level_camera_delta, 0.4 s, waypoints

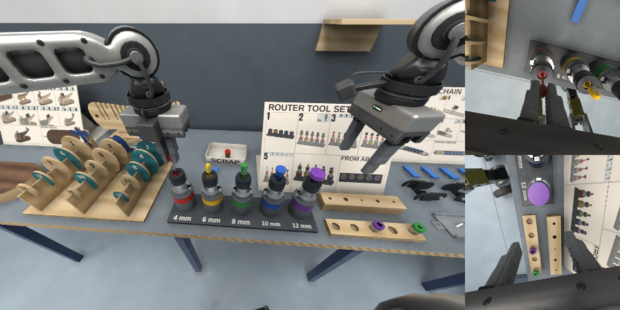R 265 218 247, 0 100 0, -8 0 100, 62. L -146 246 273, 0 100 0, 100 0 -6, 10. Base. Camera 463, 0 66 75, 100 0 0

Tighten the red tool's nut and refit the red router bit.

R500500500500499500500 L500511500500500500490 B499500500
